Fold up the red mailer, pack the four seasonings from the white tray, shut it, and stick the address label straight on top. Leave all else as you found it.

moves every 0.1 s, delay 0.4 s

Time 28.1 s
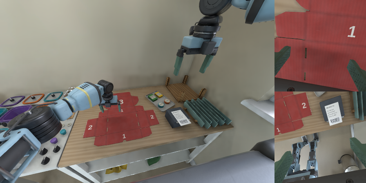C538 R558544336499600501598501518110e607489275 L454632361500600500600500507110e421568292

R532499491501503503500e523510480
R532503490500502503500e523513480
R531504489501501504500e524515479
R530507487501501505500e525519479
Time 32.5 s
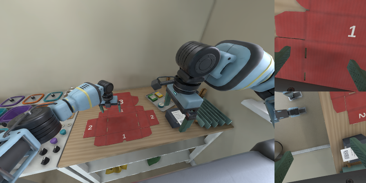C538 R536574305500600500481500598110e610539306 L454631360500600500600500507110e420568291

R474536505500499500463
R469543506500500500500
R469541507501501500465
R470541506
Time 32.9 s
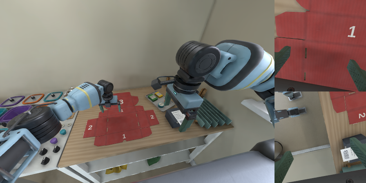C538 R532579306500600500480500598098e608540307 L454631360500600500600500507110e420568292

R470542505500500500475e473519511
R470542506
R470541506500500501477
R470543506
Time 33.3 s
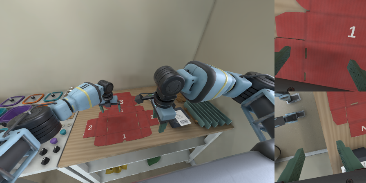C538 R519597308501600500481500598049e596549314 L454631360500600500600500507110e420568292

R470542506501500500477
R470541506
R472538505
R483524503
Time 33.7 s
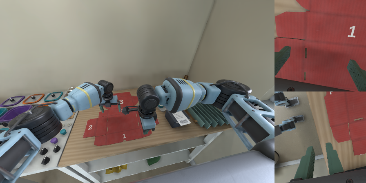C538 R507614310500600499481501598019e584559318 L454632361500600500600500507110e421568292

hold
hold
hold
R500500501
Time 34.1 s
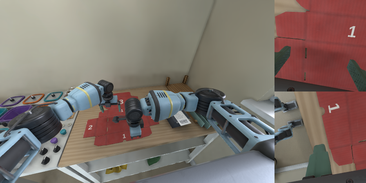C538 R496629312501600500480500598000e573568318 L454632361500600500600500507110e421568292

hold
R500508500 L505507499500498500500
R500522499 L515518498500495500500
R500532499500499500500e498514497 L522526497500492500500
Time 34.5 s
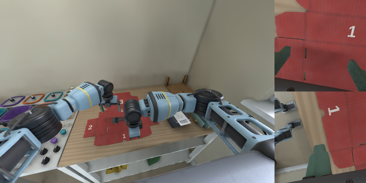C538 R496629312500600500481500598000e573568318 L454632361500600500600500507110e421568292

R500535499e497514497 L523528497500491501500
R499531500 L517525498501493501500
R499526500 L508521498
R500517500 L501517499
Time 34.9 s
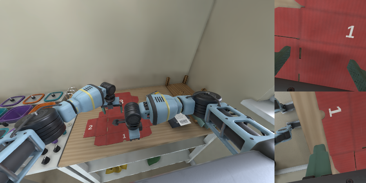C538 R496639312500600500480500598000e572572317 L461640360500600500599500516110e425571292

R500507500 L499517500
L499519500499500500500
R500503501
hold
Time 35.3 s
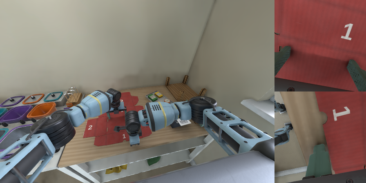C538 R496648313500600501480499598000e571577317 L465647360500600501598500520109e431576292

hold
R500502503
R500502504 L499519500
R500502506
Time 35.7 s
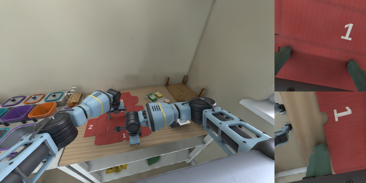C537 R496648313500600501480499598000e571577317 L464647361500600500598499520109e432576293

R499502508
R499502510
R499502512
R499501512
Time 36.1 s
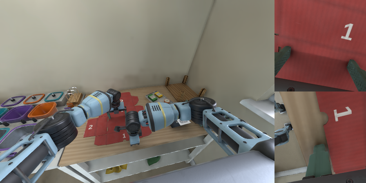C537 R496648313500600500480500598000e571577317 L464647361500600500598499520109e432576293

R499500510
R499498507
R499496506
R499492507
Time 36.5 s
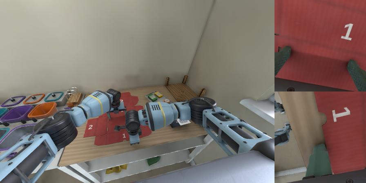C537 R495648314500600499479501598000e571577317 L464647361500600501598499520109e432576293

R499488508
R499484510
R498481512
R496477516
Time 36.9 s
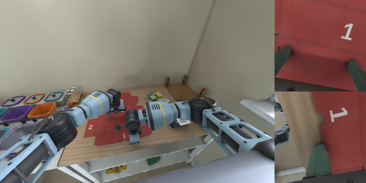C537 R495647315500600499479501598000e571576317 L464647360500600500598499520109e432576293

R495475520
R494478527501500501500
R494485533
R501494535
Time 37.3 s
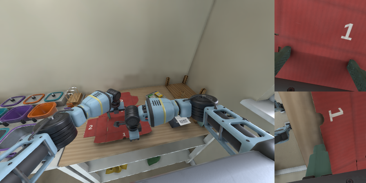C537 R495638318501600499480501598000e571573319 L464647361500600501598499521109e432576293

R508502536e503494501
R511509535 L499519499
R510513532
R506511520
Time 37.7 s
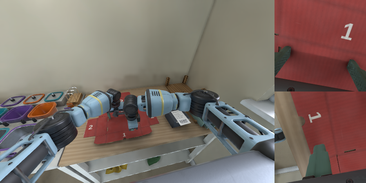C537 R494633331500600500479500598000e570569320 L465647360500600500598499521109e432576293

R503503508500502500500
R505491499500512500500
R510482495500524500500
R514481493500529500500
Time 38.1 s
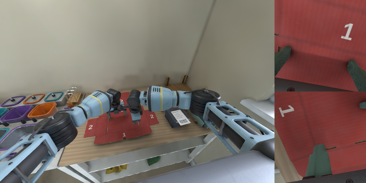C537 R498637341500600500480500598000e570569319 L464647361500600500598499521109e432576293

R516485491500530500500
R517491488499530500500e521496497
R518496486499529500500e522497496
R520497486499529500500
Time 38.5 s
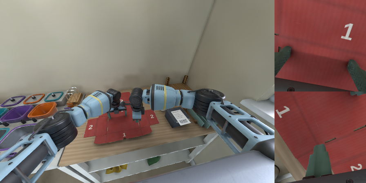C537 R502631338500600501509499600000e576567319 L464647361500600501598499521109e432576293

R520498486499530500500
R518500487500530500500
R517504488500529500500
R514514491499529500500
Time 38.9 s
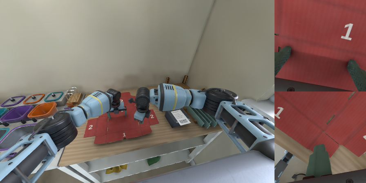C537 R510627331500600500551500586000e586566317 L464647361500600501598499521109e432576293

R511524494499530500500
R509531497499530500500
R506532499499527500500e505515494
R503521500500517500500
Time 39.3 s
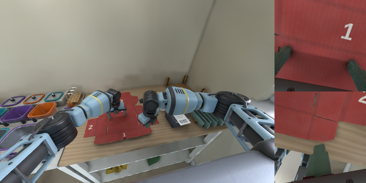C537 R517629325500600501583500555000e594569314 L464647361500600501598499521109e432576293

hold
R500501503
hold
hold
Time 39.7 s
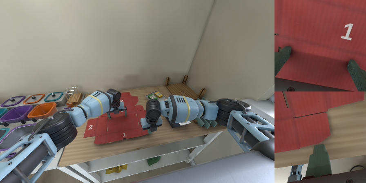C537 R520640323500600500598500521000e596575311 L464647360500600501598499521109e432576292

hold
R500502503
R499503504
R499502504
hold
R500501503
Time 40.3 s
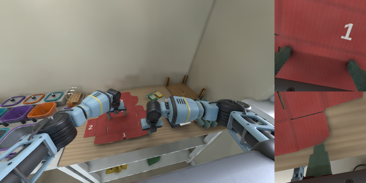C537 R521640323500600501598500521000e596575311 L464647360500600501598499521109e432576293

hold
R499501502499498500500
R496499495499487500500
R493496489500476500500
R490496487500470500500
R488497488500469500500
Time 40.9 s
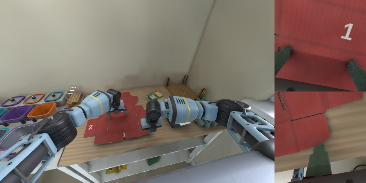C537 R520640324500600500598500522000e596575311 L464647360500600501598499521109e432576293

R486499491499469500500e487495507
R483502495499470499500e483495508
R481504497500470499500
R480505498500469500500
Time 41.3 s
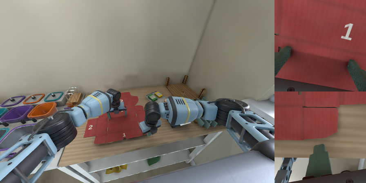C537 R517638318500600500584500554000e593574313 L464647360500600501598499521109e432576293

R481505498499469500500
R480505499499469500500
R480505499500469500500
R480506499500470500500
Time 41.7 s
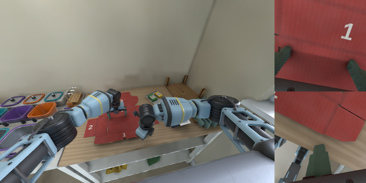C537 R510639315500600501551499586000e585573316 L464647360500600501598499521109e432576293

R482513501500473500500e480500503
R485519504500478500500
R490514507500487500500
R496505508
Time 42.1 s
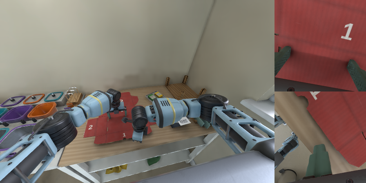C537 R501641313500600500506500600000e576573318 L464647360500600501598499521109e432576293

R498495508
R499490508
R499489510499500500500
R498490512
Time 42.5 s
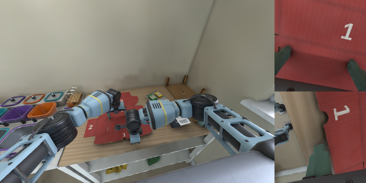C537 R496646314500600501479500598000e571574318 L464647360500600501598499521109e432576293

R497489516
R496487520
R495486527
R495488533
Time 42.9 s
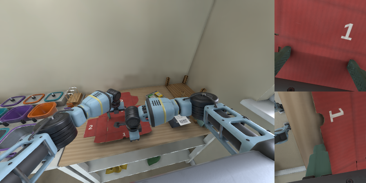C537 R495642317500600499479501598000e571571319 L464647361500600501598499521109e432576293

R500494539
R508503540
R512510539
R512514535e502501500
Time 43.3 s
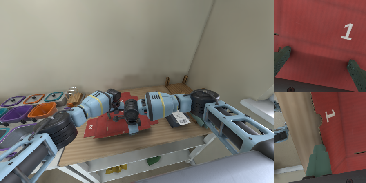C537 R494635324500600499478501598000e569567320 L464647361500600501598499521109e432576293

R509512523
R506505511501503500500
R508493502501513500500
R512483497500524499500
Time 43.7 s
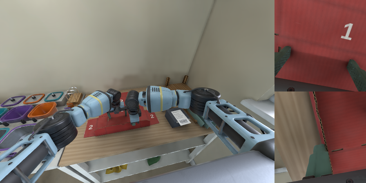C537 R496635338500600499478501598000e570567320 L465647361500600501598499521109e432576293

R515481494500529499500
R516486492500530500500
R518492488500530500500
R519496486499530500500e522497496
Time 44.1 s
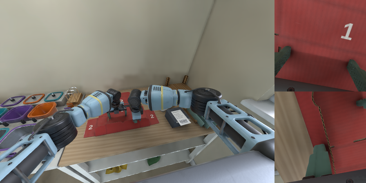C537 R499634340500600500491500600000e573566320 L465647360500600501598499521109e432576293

R520497486499530500500
R520498486499530500500
R519501486499530500500
R517505488500529500500
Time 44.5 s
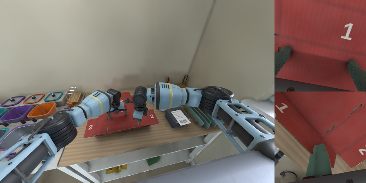C537 R507628335500600501535499594000e583564318 L464647360500600501598499521109e432576293

R514513492500529500500
R511523494499530500500
R509531497499530500500e506515494
R506532498499527500500e504514494
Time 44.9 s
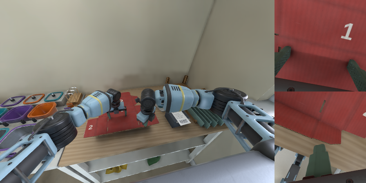C537 R516628327500600501576500565000e592565315 L464647360500600501598499521109e432576293

R504521500500517500500
R501508502500506500500
hold
hold
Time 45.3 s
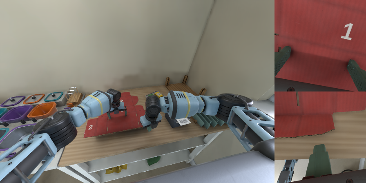C537 R520637324500600500595500531000e595571312 L464647360500600501598499521109e432576292

R499510514
R497518526
R495513531
R494503531
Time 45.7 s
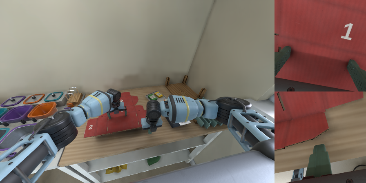C537 R521641324500600500598500521000e595572312 L464647361500600501598499521109e432576293

R489495529
R484493525
R478491520
R474493514
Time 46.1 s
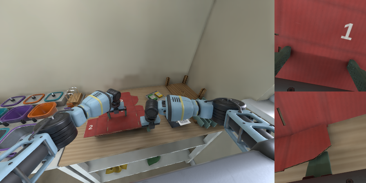C537 R519645334500600500598500521000e591574314 L464647361500600501598499521109e432576293

R470497508e472497508
R470503503
R472509497
R475513492
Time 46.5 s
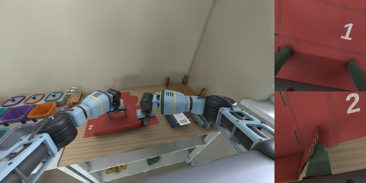C537 R512642343500600500598500521000e581573317 L464647361500600501598499521109e432576293

R482513489
R489510490
R495506495
R500503503
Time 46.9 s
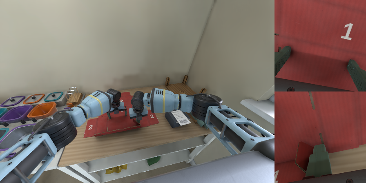C537 R500643342500600500598500521000e570574318 L464647360500600501598499521109e432576292

R505499520502500501500
R510496538505500501500
R514496546506500501500
R516497546505500501500e503492502
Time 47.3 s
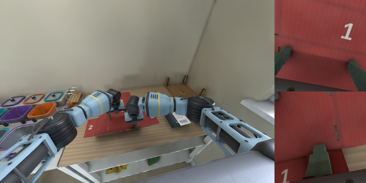C537 R496646338500600501598500521000e568576317 L464647360500600501598499521109e432576292

R520499544504500501500e505492502
R524501541504500501500
R526503539504500501500
R527502540504500501500
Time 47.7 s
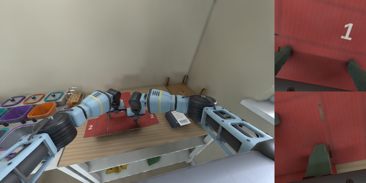C537 R501644355498600508598500521000e570573318 L464647360500600501598499521109e432576292

R526502539503500501500
R524504536503500500500
R514511523
R504518509
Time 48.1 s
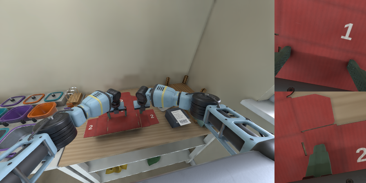C537 R512643372497599514598500521000e572572318 L464647360500600501598499521109e432576292

R499514502
hold
hold
hold
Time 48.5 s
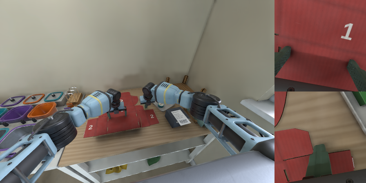C537 R518646382496599517598500521000e571574318 L464647360500600501598499521109e432576292

R500503502
R500504502
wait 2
R496504503
R493504503500499500500
R491504503
R491503502
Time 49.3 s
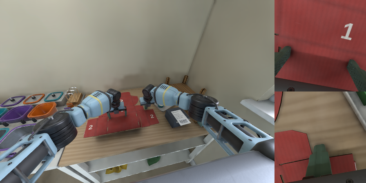C537 R518648382496598517598500521000e570574318 L464647361500600501598499521109e432576293

R492501502
R495498502
R496493502
R495489502
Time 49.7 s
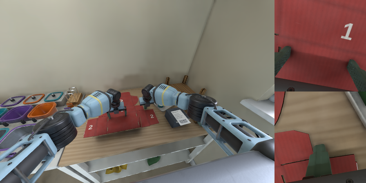C537 R517648382497598517598499522000e568575318 L464647361500600501598499521109e432576293

R492486501e501489503
R489483500
R483481499
R478483498
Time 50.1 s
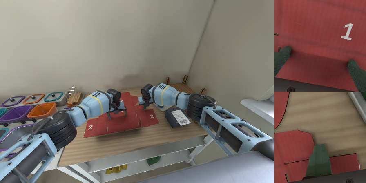C537 R516645382497598517598499522000e569573318 L464647360500600501598499521109e432576292

R471485496
R467490495
R465499495498500501500
R469502497498500500500
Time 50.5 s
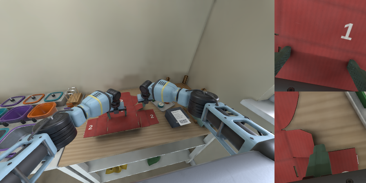C537 R512637381497598518598499522000e567568320 L464647360500600501598499521109e432576292

R473510497498500500500
R476517497497500500500
R481522498
R487524499
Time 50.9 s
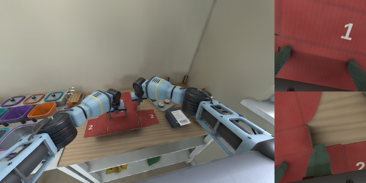C537 R499633378497599516598500522000e557568320 L465647360500600501598499521109e432576292

R494525501
R498522502
R500514502
R502509502
